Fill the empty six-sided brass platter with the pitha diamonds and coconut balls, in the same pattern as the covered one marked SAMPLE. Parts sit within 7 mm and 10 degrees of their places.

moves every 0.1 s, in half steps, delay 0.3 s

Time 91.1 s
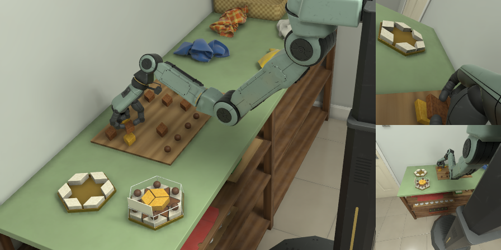C536 R420787653500600500406500467017t522531629i523581630m508553578r487550569e515752621

R452498412500526500500
R452500410500526500500
R451500408501526502500
R452500410501526502500
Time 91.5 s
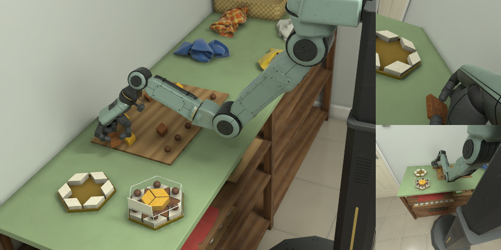C536 R409787633500600500401500487017t522531628i523580630m508553578r487550569e513756609

R452500412500526500500
R451500413500526500500
R451500413501526502500
R452502412501526502500
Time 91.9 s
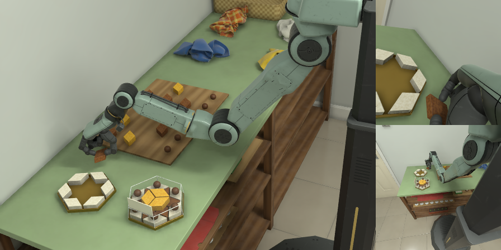C536 R398787613500600500400500508016t522531628i523580630m508553578r487550569e508755598

R453502414501526502500
R458506423501526502500t500504499i500497499m500501500r500501500
R464512433501526502500
R473514451500522500500
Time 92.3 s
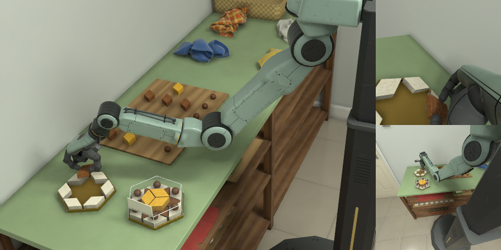C536 R385787591500600500405500530016t522531628i523580630m508553578r487550569e501750586

R483510468500514500500
R492504486501508502500
hold
hold
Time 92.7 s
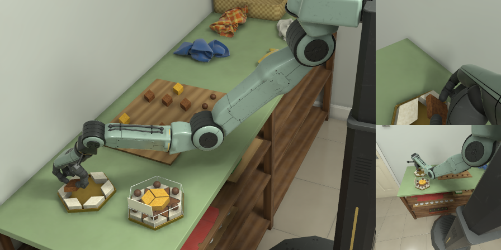C536 R378790578501600500412500547016t522532629i523580630m508554578r487551569e493741576

hold
R500502500
R500508500
R500518504498498501500
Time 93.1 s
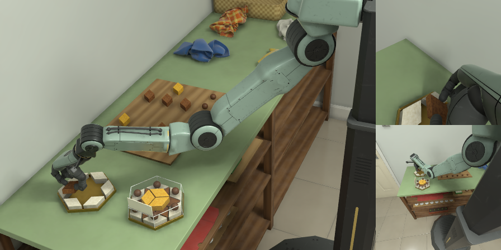C536 R378790577500600501413499549016t522532629i523580630m508554578r487551569e492740575

R501522506
R502522504
R500516500
R499514498
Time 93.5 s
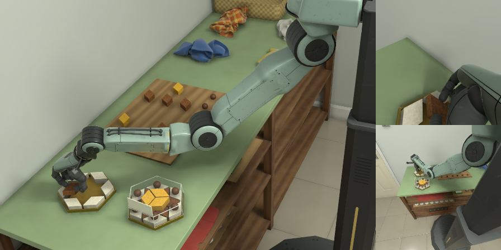C536 R378793577499600500412500548016t522532629i523580630m508554578r487551569e492740575

R497512499
R497510499
R497506499
R499504498
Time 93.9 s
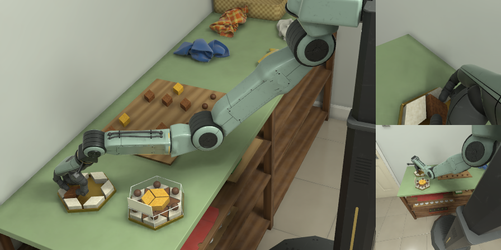C536 R378797577499600500412500548016t522532629i523580630m508554578r487551569e492741576

hold
hold
hold
Rt500502500i500498500
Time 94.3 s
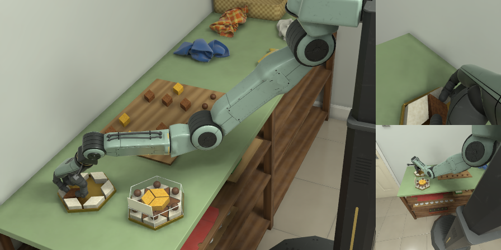C536 R377798577499600500412499548016t522532629i523580630m508554578r487551569e492740575

Rt500499500i500499500
Ri500501500
hold
Rt500499500i500502500
Rt500496500i499505500m500499505r500498504
Rt500495500i499506500m500500507r500499506
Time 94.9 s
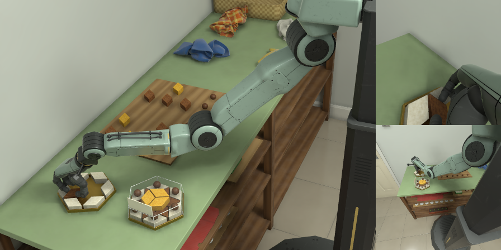C536 R377798577499600500412499548017t522531629i523580630m508554578r487551569e492740575

Rt500496500m500500507r500499507
Rm500500506r500499506
Rm500499504
R500498500
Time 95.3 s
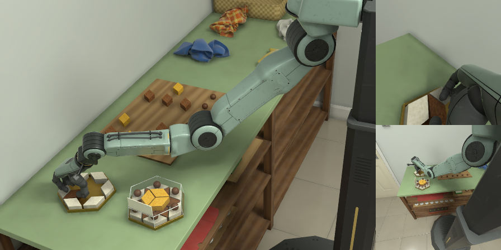C536 R377798577499600500412499548023t522527629i522585630m508553583r487550573e492740575

R500494500m500500501r500500501
R500486500
R501480502501500497500m500500501
R505476513
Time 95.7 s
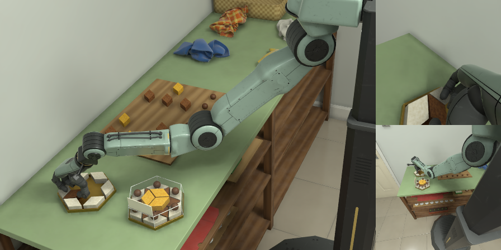C536 R377798577499600500412499548025t522525629i522587630m508552589r487549579e492740575

R509474538
R516480564
R521484584
R524490594
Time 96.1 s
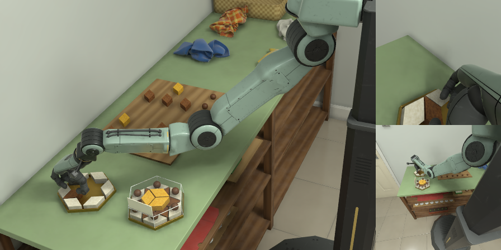C536 R377795577500600500412500548025t522525629i522587630m508552589r487549580e492740576

R525496598
R525498598
R524498599500500500500
R525500598
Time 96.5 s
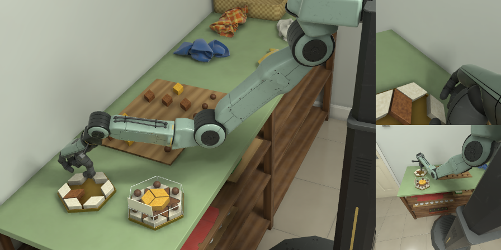C536 R382790596500600500412500548025t522525629i522587630m508552590r487549580e496745584

R525500598
R525498600
R525498600
R525500598
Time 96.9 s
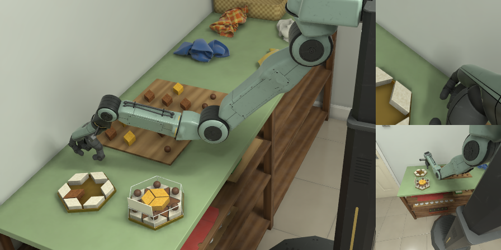C536 R387790617500600500412500548025t522525629i522587630m508552590r487549580e500748594

R525500598
R523498592
R521498582
R516500564
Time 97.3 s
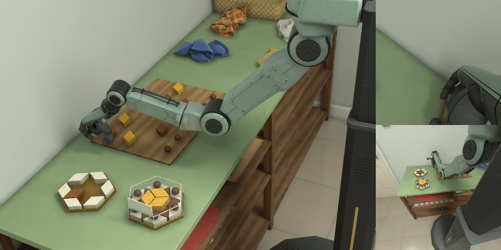C536 R393790640500600500412500548025t522525629i522587630m508552590r487549580e502749604

R511500546
R508498527
hold
R500500500
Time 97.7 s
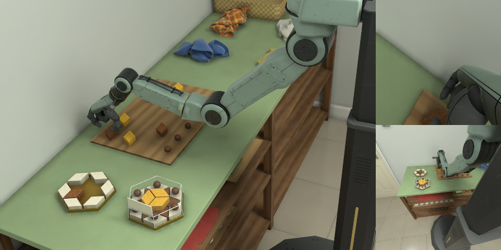C536 R397790656500600500412500548025t522525629i522587630m508552590r487549580e504747613

hold
hold
R502514499500502500500
R502530499
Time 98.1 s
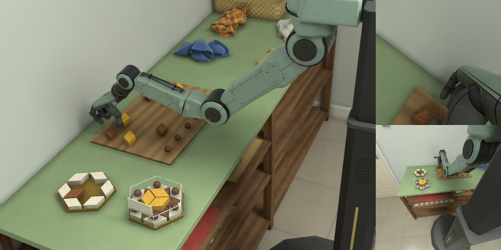C536 R399790662500600500412500548025t522525629i522587630m508552590r487549580e504746615

R502536499
R501534497
R502524499
R500512500
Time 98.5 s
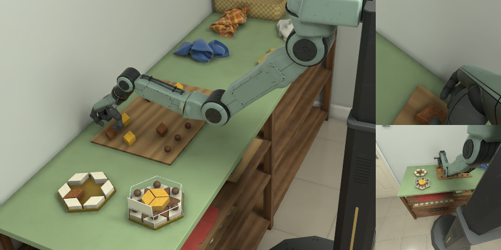C536 R399793661500600500413500549025t522525629i522587630m508552590r487549580e504747614

hold
R500500500
hold
hold
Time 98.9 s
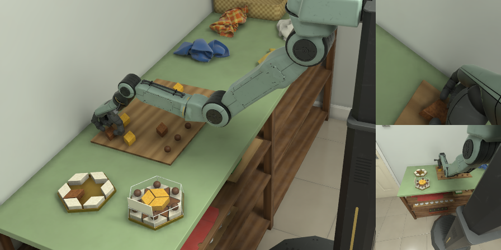C536 R399798661500600500413500549025t522525629i522587630m508552590r487549580e505747614

hold
hold
R501500502
hold
R501500502
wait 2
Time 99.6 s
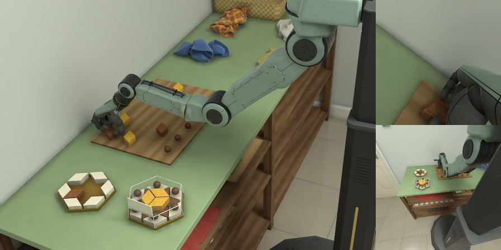C536 R399798661500600500413500549025t522525629i522587630m508552590r487549580e505747614

Rt500502500i500498500
Rt500505500i501495500
hold
Rt500504500i501495500
Rt500499500i500499500
Rt500501499i500497499m500500497r500500498
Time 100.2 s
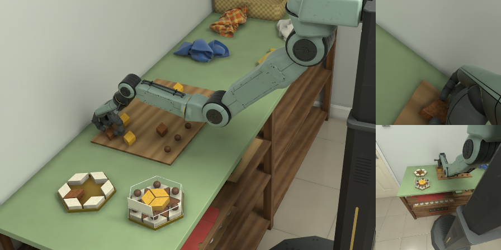C536 R399799661500600500413500549022t522527629i522585630m508552590r487549580e505747614

Rm500499496r500500496
Rt501504499i501496499m500500496
R500498500m500500496r500500497
R499492498m500500496r500500497
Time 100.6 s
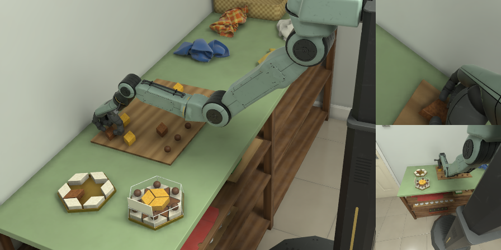C536 R399798661500600500413500549020t522528629i523582630m508552589r487549579e505747614

R499484498t500504499i500496499m500500496r500500497
R500472500m500500496r500500497
R501462497i500496499r500501497
R498460476m500501498
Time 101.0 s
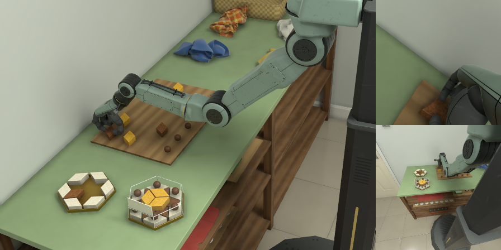C536 R399798661500600500413500549018t523530629i523581630m508552583r487549574e505747614

R493466449
R489476420m500501499r500501499
R486484403
R485492397
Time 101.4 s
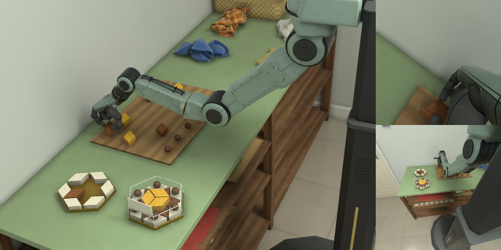C536 R399790659500600500413500549017t523530629i523581630m508553579r487550571e505747613

R485498397
R484498395
R486500394
R486500394500502500500
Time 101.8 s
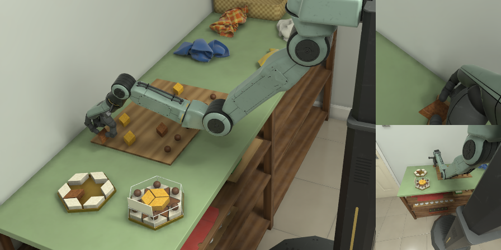C536 R396787639500600500413500549017t523531629i523580630m508554578r487551570e504750604

R487500396
R486500394t500504499i501496499
R484500395
R484502395
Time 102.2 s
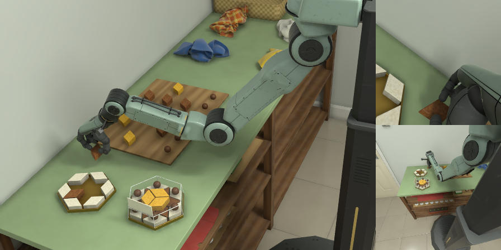C536 R393787618500600500413500549017t523531629i523580630m508554578r487551570e503752593

R486506398
R489508408
R489510422
R492514443
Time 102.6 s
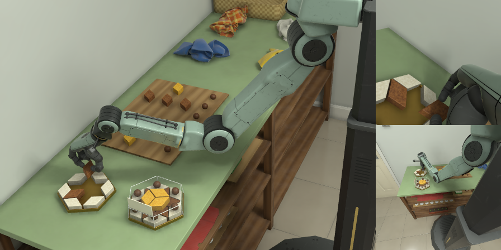C536 R389787592500600500413500550016t522531629i523580630m508554578r487551570e501751582

R495512462
R498506483
R500500496
hold
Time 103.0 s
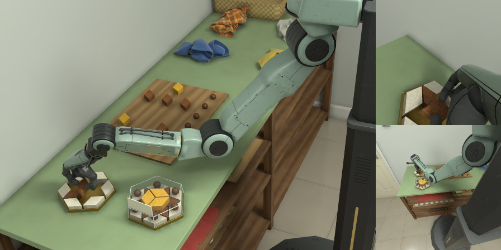C536 R387789574500600501413500550016t522531629i524579630m508554578r487551570e499748574

hold
R499510503
R496518505
R497520504
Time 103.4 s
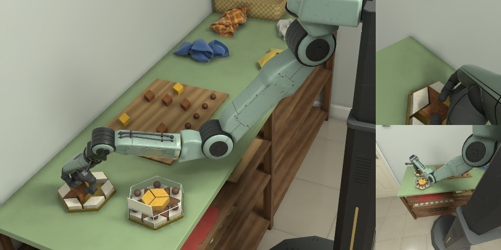C536 R387790572500600500413500550016t522531629i524579630m508554578r487551570e499748573

R499516503
R501518502
R501518497
R501516497
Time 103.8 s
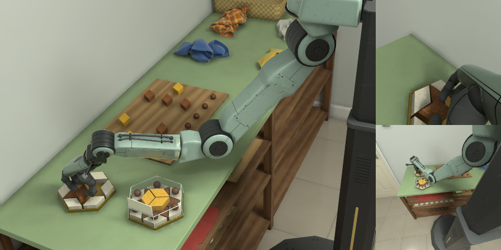C536 R386794572500600500413500550016t522531629i524579630m508554578r487551570e499748573

R501512497
hold
hold
hold
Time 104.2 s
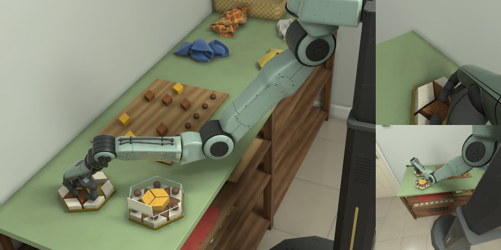C536 R386797572500600500413500550016t522531629i524579630m508554578r487551570e500748573

hold
hold
R499500498
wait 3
R501498497t500502499i500498499
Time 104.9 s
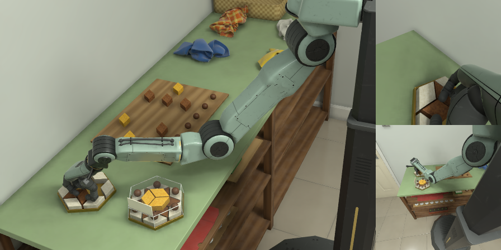C536 R386798572500600500413500550016t522531629i524579630m508554578r487551570e500748573

Rt500501500i500499500
R500500500t500499500i500501500
hold
Rt500498500i500502500
Rt500496500i499504500m500499503r500499503
Rt500494500i499507500m500499506r500499506
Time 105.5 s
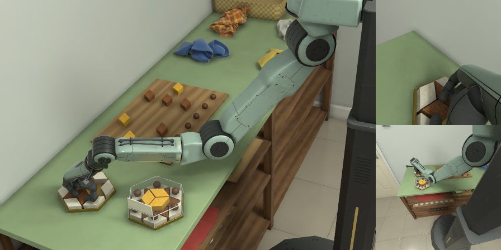C536 R386798572500600500413500550016t522531629i523580631m508554578r487551570e500748573

Rt500496500m500500507r500499507
Rm500500507r500499506
Rm500500505
R501498502
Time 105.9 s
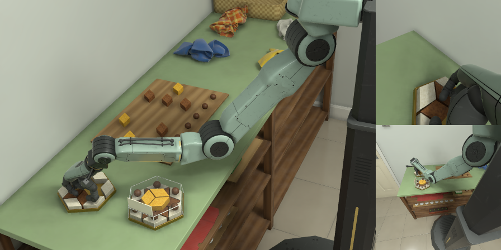C536 R386798572500600500413500550022t522527629i523584631m508552581r487550573e500748573

R501494502r500500501
R500488500m500500501
R500480500
R508476511
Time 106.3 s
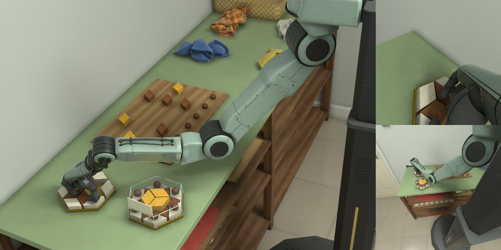C536 R386798572500600500413500550026t522525629i522587631m508552589r487549579e500748573

R522474532
R537478555
R548486576
R555494584
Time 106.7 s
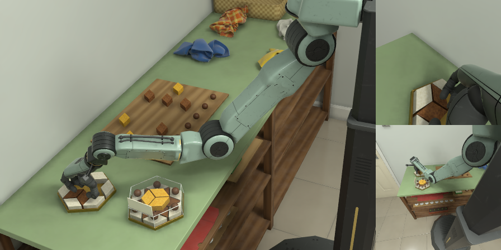C536 R387794573500600500413500550026t522525629i522587631m508552590r487549579e500749573

R557498585499498498500
R556500583
R555500586
R555500586
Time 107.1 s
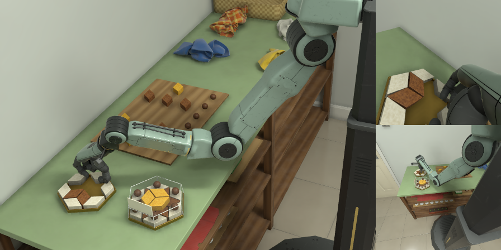C536 R397790588499600500413499550026t522525629i522587631m508552590r487549579e508756581

R555502586
R555502586
R555500586
R555500586
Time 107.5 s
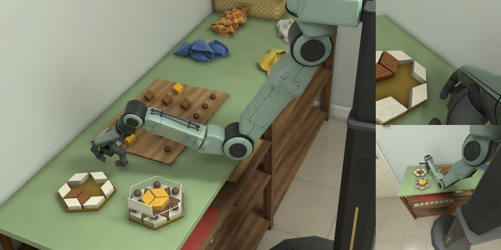C536 R408790604499600500413500549026t522525629i522587631m508552590r487549579e518763588

R555500586
R555500586
R557500585
R556500583
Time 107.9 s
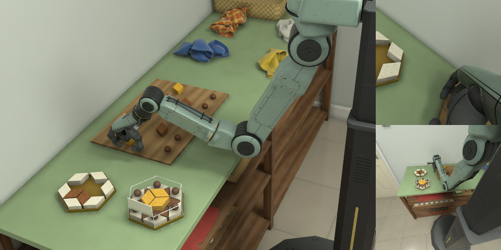C536 R422790626500600500413500549026t522525629i522587631m508552590r487549579e527767595

R555500584
R555500586
R555500586
R555500586
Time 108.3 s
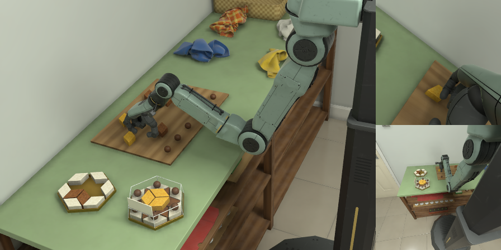C536 R433790643500600500413500549026t522525629i522587631m508552590r487549579e534769601

R555498584
R556498583
R556500583
R555500586
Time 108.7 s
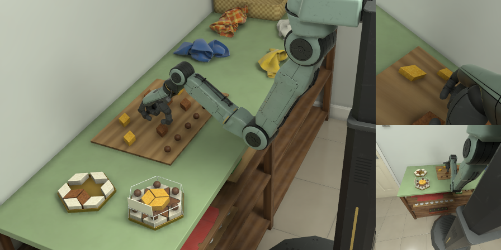C536 R447790664500600499413500549026t522525629i522587631m508552590r487549579e538769607

R555500586
R553500581500498500500
R547500570
R537498555
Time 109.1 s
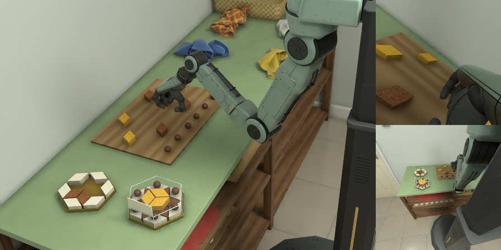C536 R459790683500600499413500549026t522525629i522587631m508552590r487549579e541768615

R525500539
R515500524
hold
hold
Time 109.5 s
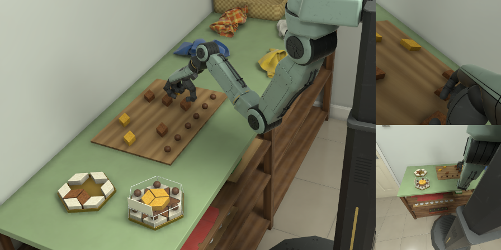C536 R470790699500600499412500548026t522525629i522587631m508552590r487549579e543765623

hold
R500514500502502499500
R503528501
R502534499500502500500
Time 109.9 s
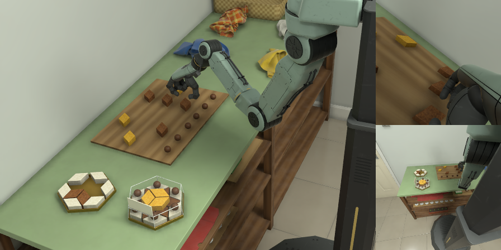C536 R472790702500600499412500548026t522525629i522587631m508552590r487549579e544764625

R500532500
R497522499
R499512498
hold
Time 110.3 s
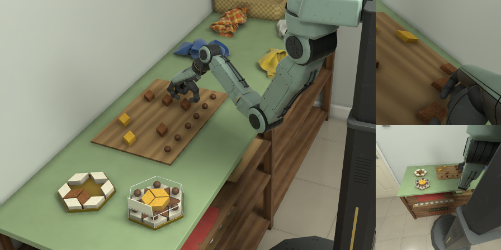C536 R472794702500600500413500549026t522525629i522587631m508552590r487549579e544765623

R500502500
R500500500
hold
hold
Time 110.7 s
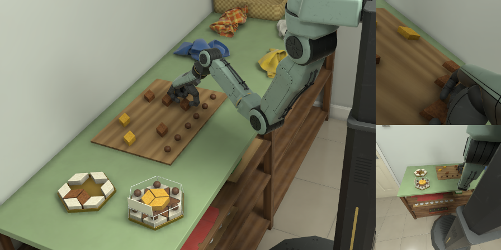C536 R472798702500600500413500549026t522525629i522587631m508552590r487549579e545766622

hold
R501500502t500502500i500498500
Rt500506500i500495500
Ri500495500
Ri501495500
Rt500498499i500499499
R501500502t500500499i500497499m500500498r500500498
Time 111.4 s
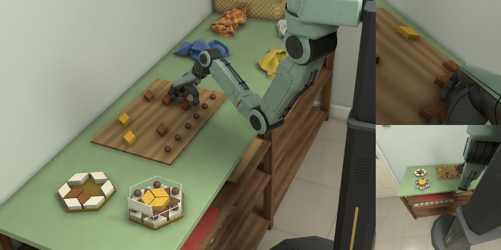C536 R472798702500600500413500549022t522527629i522585631m508552590r487549579e545766623

Rt500502499m500499496r500500496
Rt500504499i500497499
R499498498t500504499i500496499m500500496r500500497
R499492498m500500496r500500497
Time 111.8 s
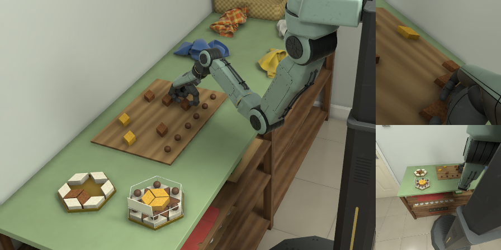C536 R472798703500600500413500549020t522528629i523582630m508552588r487549578e545766623

R500484500m500500496r500500497
R500472500t501504499i501496499m500500496r500500497
R498462496m500500497r500501497
R489462479500494500500m500501497
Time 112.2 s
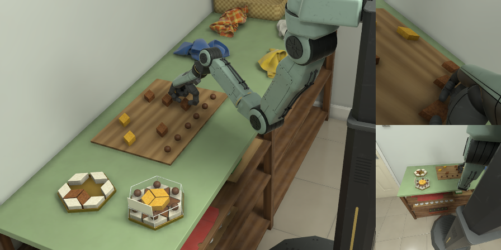C536 R472798702500600500413500549018t522530629i523581630m508552584r487549574e545766623

R473466458500488500500
R458474434500484500500t500503499m500501499r500501499
R451484417500482500500
R447492410500480500500
